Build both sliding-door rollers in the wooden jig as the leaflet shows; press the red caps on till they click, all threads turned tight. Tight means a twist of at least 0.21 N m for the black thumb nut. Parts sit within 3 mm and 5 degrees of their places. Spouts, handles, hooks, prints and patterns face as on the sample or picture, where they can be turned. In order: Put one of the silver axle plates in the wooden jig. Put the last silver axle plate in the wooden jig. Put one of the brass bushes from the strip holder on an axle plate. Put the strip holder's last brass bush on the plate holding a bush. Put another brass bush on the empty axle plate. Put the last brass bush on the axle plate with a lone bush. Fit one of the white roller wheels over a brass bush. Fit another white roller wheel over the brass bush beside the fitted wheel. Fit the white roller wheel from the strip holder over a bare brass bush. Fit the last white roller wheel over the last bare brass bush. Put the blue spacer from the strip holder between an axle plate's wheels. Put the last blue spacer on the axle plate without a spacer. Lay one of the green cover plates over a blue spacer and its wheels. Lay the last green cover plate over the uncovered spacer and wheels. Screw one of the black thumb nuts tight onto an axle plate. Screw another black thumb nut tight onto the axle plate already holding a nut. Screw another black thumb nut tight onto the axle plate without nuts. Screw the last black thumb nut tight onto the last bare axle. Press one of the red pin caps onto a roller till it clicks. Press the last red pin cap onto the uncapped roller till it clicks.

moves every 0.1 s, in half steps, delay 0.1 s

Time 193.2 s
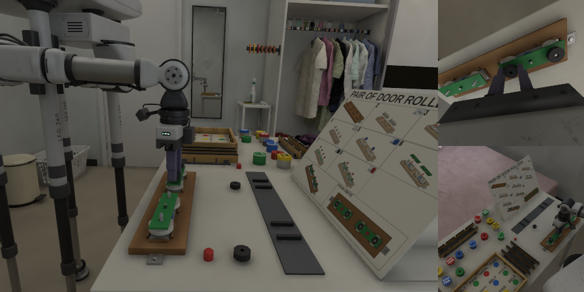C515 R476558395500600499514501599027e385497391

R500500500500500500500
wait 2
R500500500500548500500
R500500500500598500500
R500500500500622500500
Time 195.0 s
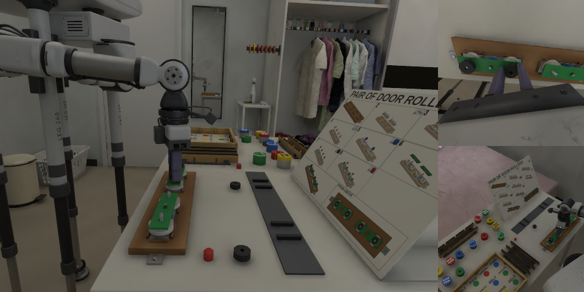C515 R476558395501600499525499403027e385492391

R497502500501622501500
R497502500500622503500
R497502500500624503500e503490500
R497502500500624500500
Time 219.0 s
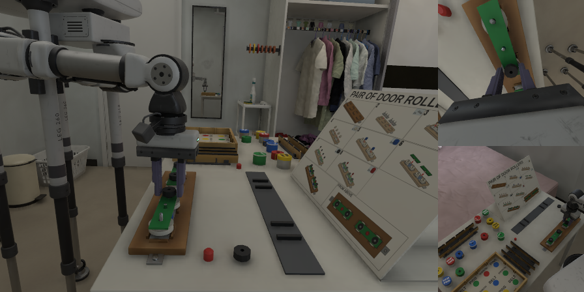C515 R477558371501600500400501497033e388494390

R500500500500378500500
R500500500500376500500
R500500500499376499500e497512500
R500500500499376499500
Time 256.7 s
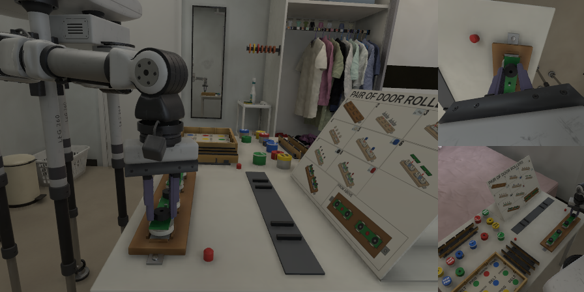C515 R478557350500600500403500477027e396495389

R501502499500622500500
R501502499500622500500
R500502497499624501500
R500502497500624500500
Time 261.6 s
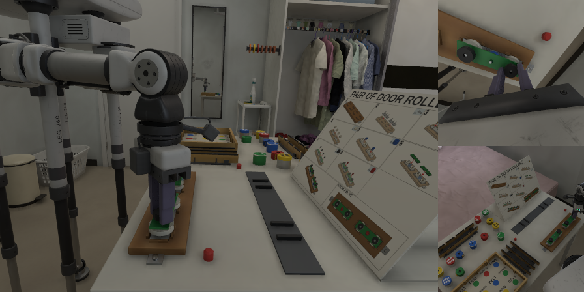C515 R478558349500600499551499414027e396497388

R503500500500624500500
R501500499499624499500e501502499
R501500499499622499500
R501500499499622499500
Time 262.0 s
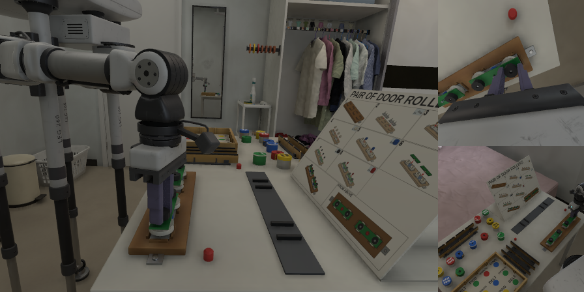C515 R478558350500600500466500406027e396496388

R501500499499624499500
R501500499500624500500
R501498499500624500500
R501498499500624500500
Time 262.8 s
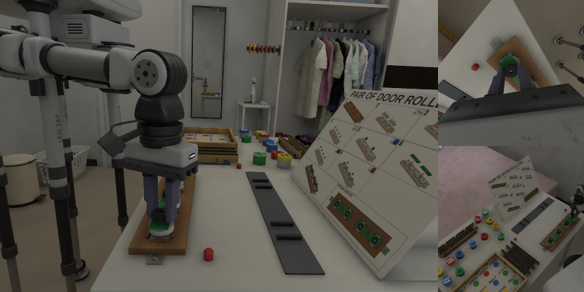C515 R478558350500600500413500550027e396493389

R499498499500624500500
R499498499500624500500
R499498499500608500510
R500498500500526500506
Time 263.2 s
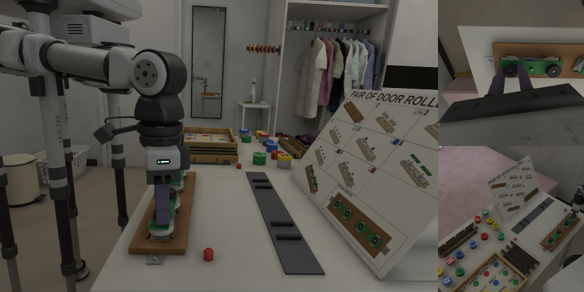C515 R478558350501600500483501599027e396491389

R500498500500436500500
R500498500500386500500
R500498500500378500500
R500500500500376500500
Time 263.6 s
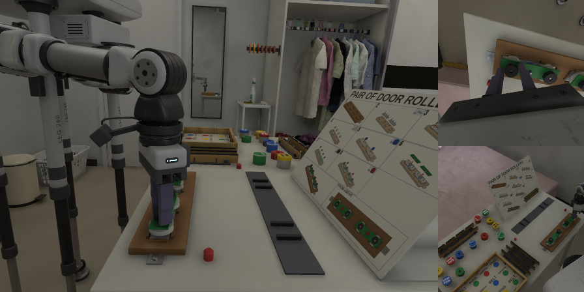C515 R478557349501600499444501583033e396492389

R500502500500376500500e499514499
R500502500500376500500
R500500500500378500500
R500498500500378500500
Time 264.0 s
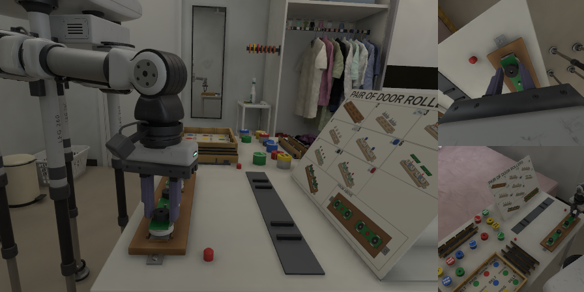C515 R478558349501600500400501509033e396494389

R500500500500376500500
R500502500500376500500
R500500500500376500500
R500500500500376500500
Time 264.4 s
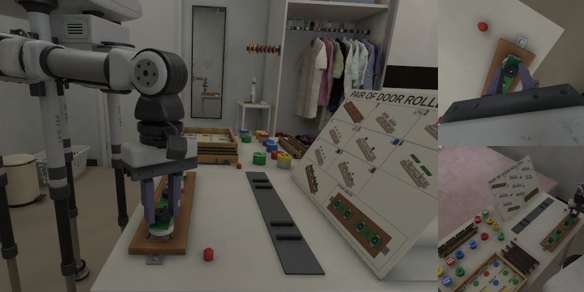C515 R478558349500600499429500429033e396495389

R500500500500378500500
R500500500500378500500e497512500
R500500500500376500500
R500500500500376500500
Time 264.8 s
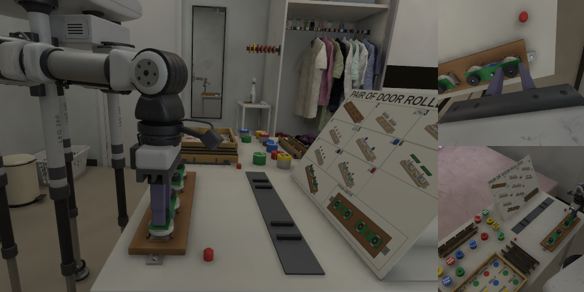C515 R478557349500600499510499400033e396497388

R500500500500376500500
R500500500501378501500
R500500500501378501500
R501500501501376499500
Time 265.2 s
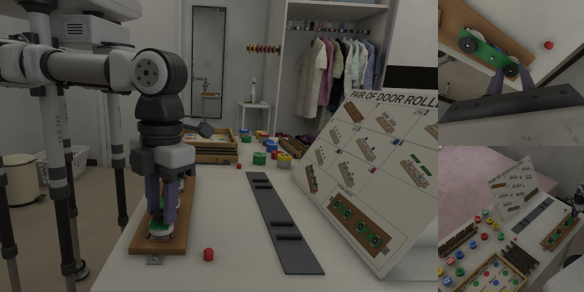C515 R478557349500600499583500444033e396498388

R500500500501376499500
R500500500500376500500
R501500499500378500467
R500500500500378500500
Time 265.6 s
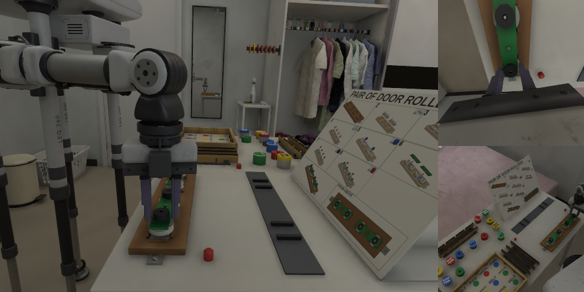C515 R478558350500600499596500528033e396498388

R500500500500384500500
R500500500500424500500
R500500500500470500500
hold
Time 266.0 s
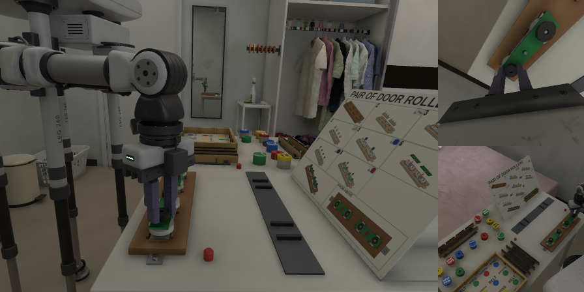C515 R478558349501600500558500581025e396499388

hold
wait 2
R500500500500550500500
R500500500500598500500e500502500
R500500500500622500500
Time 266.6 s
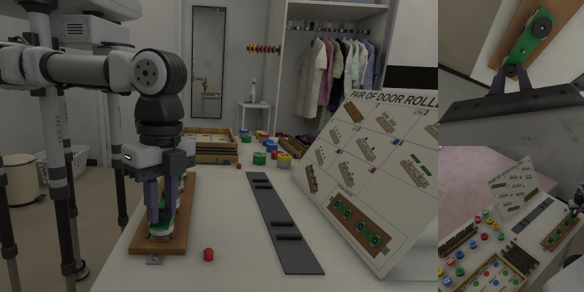C515 R478558349501600499575500566025e396499388

R500500500500622500500
R500500500500622500500
R500500500500624500500
R501500501500624500500e500498500
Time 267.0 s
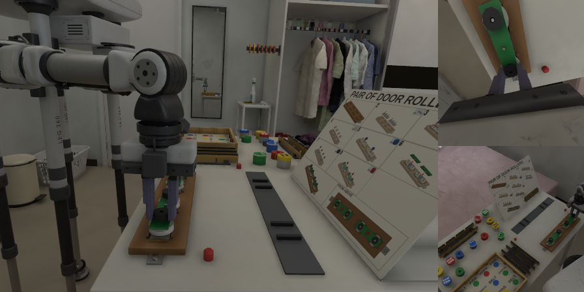C515 R478558349500600499599499486025e396498388

R503500500500624500500
R503500500500624500500
R503500500500624500500
R503500500499624499500
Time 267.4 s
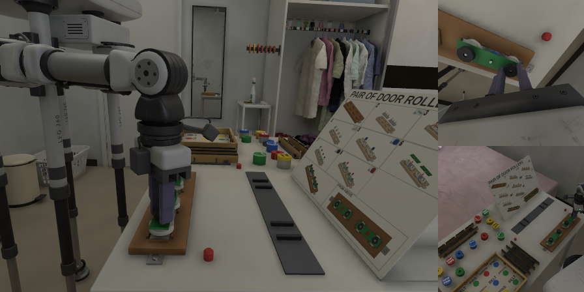C515 R478558349500600499551500414025e396497388

R501500499499622499500e496498501
R501500499499622499500
R501500499499624499500
R501500499500624500500
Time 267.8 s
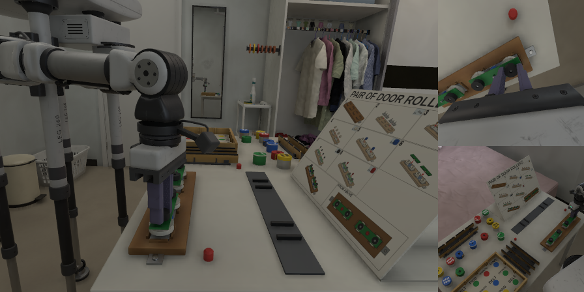C515 R478558350500600499467499406025e396496388

R501500499500624500500
R501500499500624500500e499496501
R501500499499624499500
R501500499499624499500
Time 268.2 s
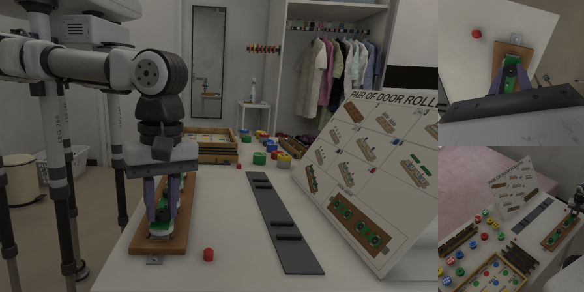C515 R478558350500600500406500466025e396495389

R501500499500624500500
R501500499500624500500
R501498499500624500500e499494501
R501498499500624500500
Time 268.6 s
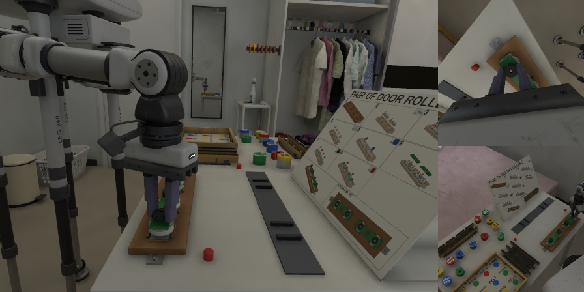C515 R478558350500600499414501551025e396493389

R500498497500624500500
R499498499500622500500
R499498499500606500510
R500498500500526500508
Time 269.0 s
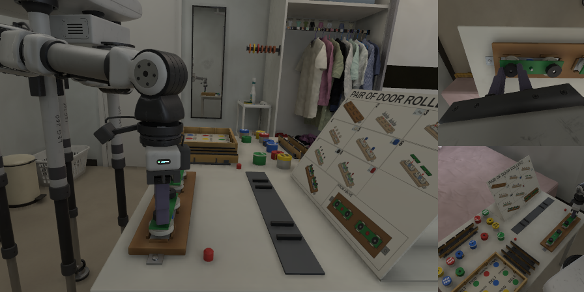C515 R478558350500600500483500599025e396491389

R500498500500438500500
R500498500500388500500
R500498500500376500500e499514499
R500500500500376500500
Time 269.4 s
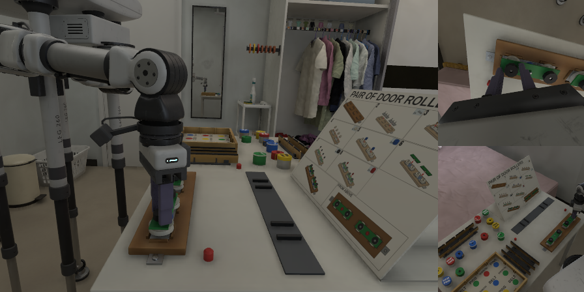C515 R478557349500600499444501583033e396491389

R500502500500376500500
R500502500500376500500
R500500500500378500500
R500500500500378500500
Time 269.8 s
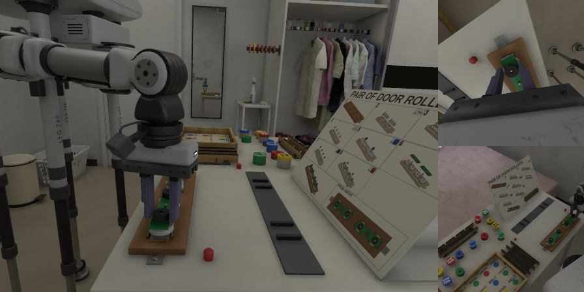C515 R478558349500600499400500509033e396494389

R500500500500376500500
R500500500500376500500
R500500500500376500500
R500500500500378500500
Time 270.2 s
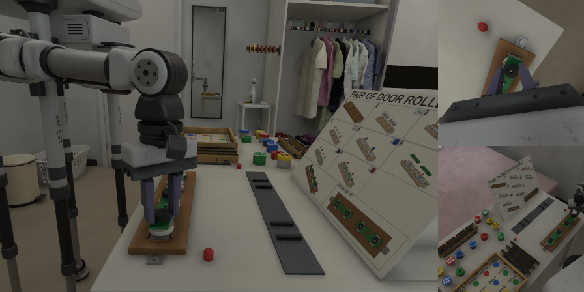C515 R478557349500600499422500438033e396495389

R500500500500378500500
R500500500500376500500e503516497
R500500500500376500500
R500500500501376501500
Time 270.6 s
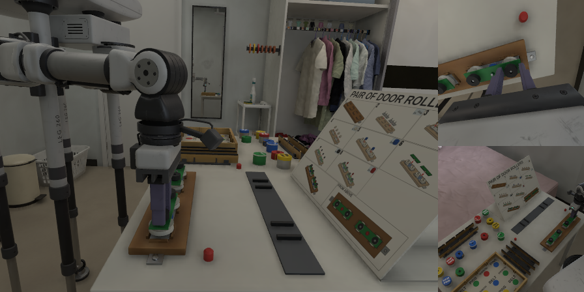C515 R478557349501600499509499400033e396497388

R500500500501376501500
R500500500500378500500
R500500500501378499500
R500500500500376500500
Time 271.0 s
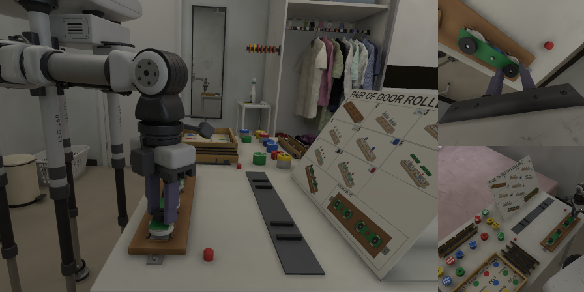C515 R478558349500600499582499443033e396498388

R501500499500376500500
R500500500500376500500
R500500500500378500467
R500500500500378500500
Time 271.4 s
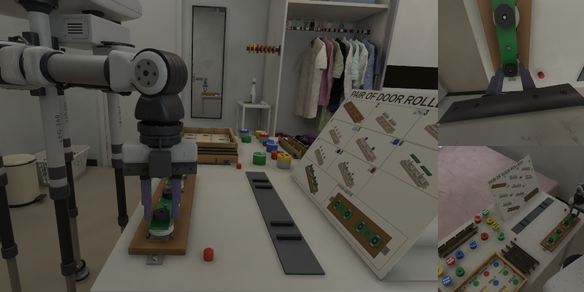C515 R478558349500600499596500528033e396499388

R500500500500384500500
R500500500500424500500
hold
hold
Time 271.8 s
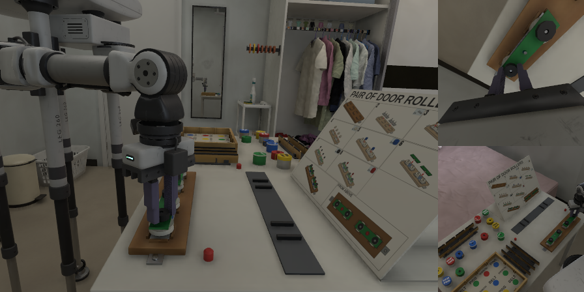C515 R478558349501600499559500581026e395499388

hold
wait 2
R500500500500546500500
R500500500500592500500e500504500
R500500500500614500500
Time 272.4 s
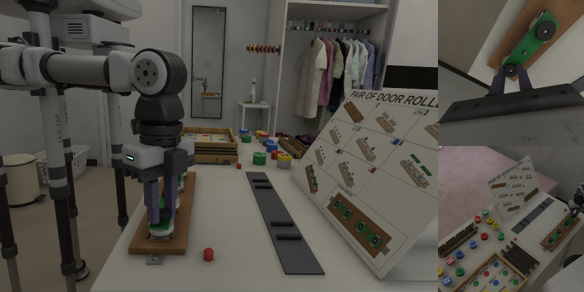C515 R478558349501600499567500574026e395499388

R500500500500616500500
R500500500500618500500
R501500501500618500500
R501500501500618500500
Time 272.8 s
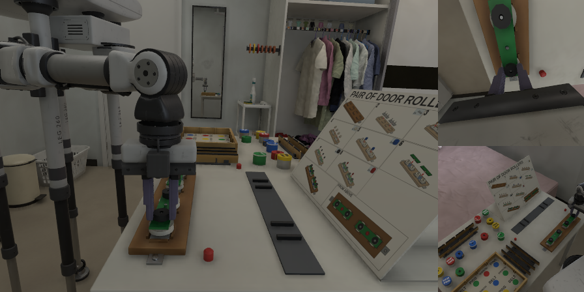C515 R478558349500600499600500501026e396499388

R501500501500616500500
R503500500500616500500
R503500500499618499500e501504499
R501500499499618499500
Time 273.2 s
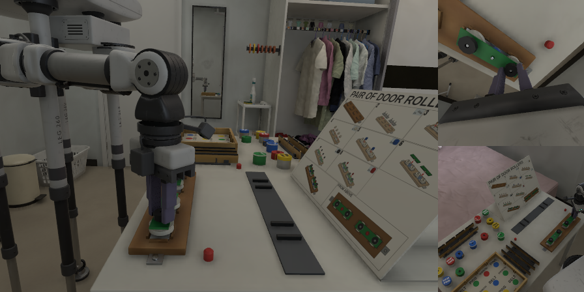C515 R478558349500600500568500426026e396497388

R500500500499618499500
R500500500500618500500
R500500500500616500500
R500500500500616500500
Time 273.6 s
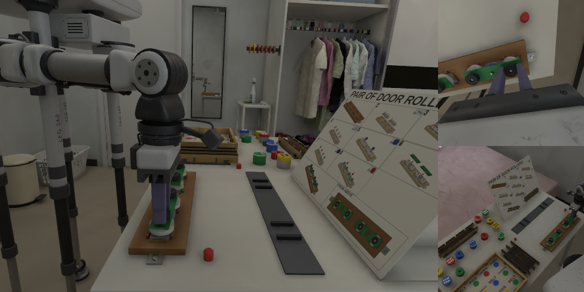C515 R478557349500600499490499400025e396497388

R500500500500616500500
R500500500501604499500
R500500500501592499500
R501500499500584500500
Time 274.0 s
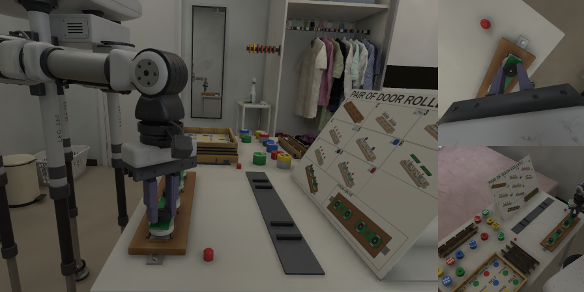C515 R478558350500600499422500437025e396496388

R501500499500584500500
R501500499500584500500
R501500499500580500500
R501500499500562500500
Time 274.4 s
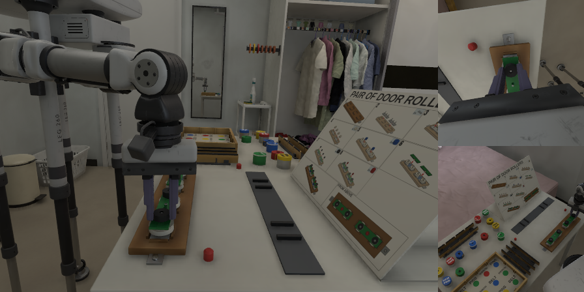C515 R478558350500600499400500492025e396495389

R500500500500494500500
hold
hold
hold
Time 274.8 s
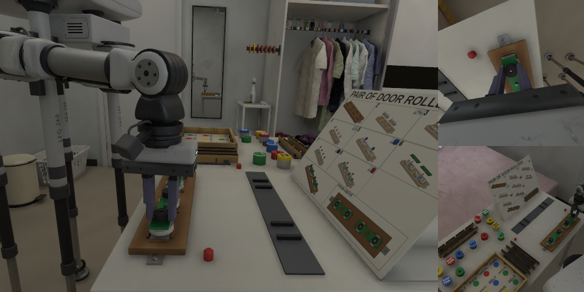C515 R478558350500600499400500504025e396494389

hold
R500500500500498500515
hold
hold
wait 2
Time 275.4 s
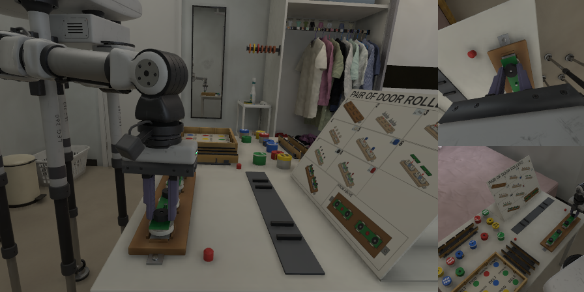C515 R478558350500600499400500504032e396494389

hold
hold
hold
R500490500500470500500
R504480499500440500500
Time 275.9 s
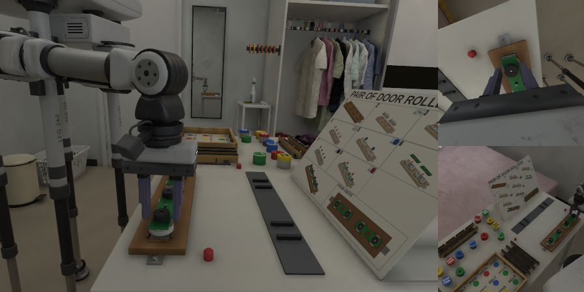C515 R478558350500600499400500502040e396494389

R513466493500418500500
R527460484500406500500
R549472473501400499500
R568496466501398499490
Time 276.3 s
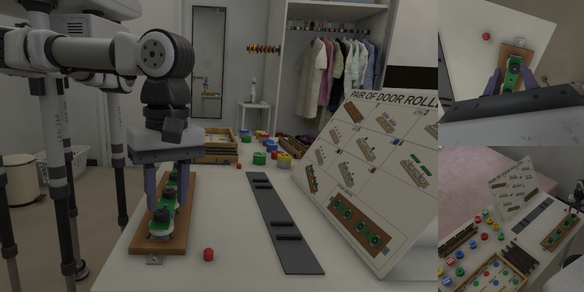C515 R482550347500600499417500444040e399492388

R575522461500398500500
R572538461499400499500
R552548473499410499500
R528548486499426499500
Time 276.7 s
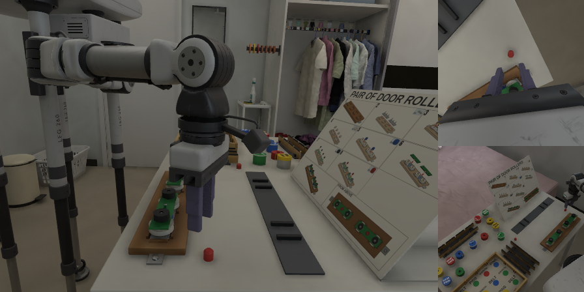C515 R497555340501600500474500403030e417496387

R510536493497456500500
R503520497
R500508500500498500500
hold
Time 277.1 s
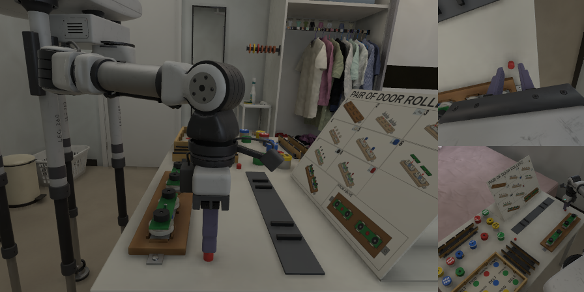C515 R499561339501600499500499400030e422500387

R500500500
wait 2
R500508500
R500516500
R500526500
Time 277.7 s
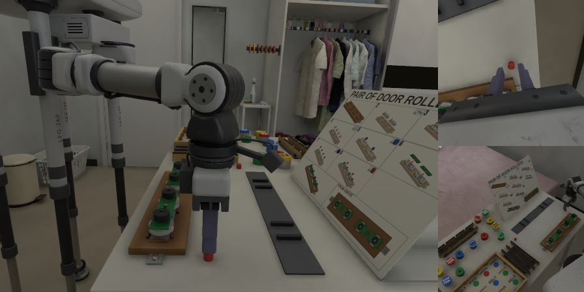C515 R499562339501600500500500400030e422500387

R500528500500500500470
R500522500
R500512500
hold
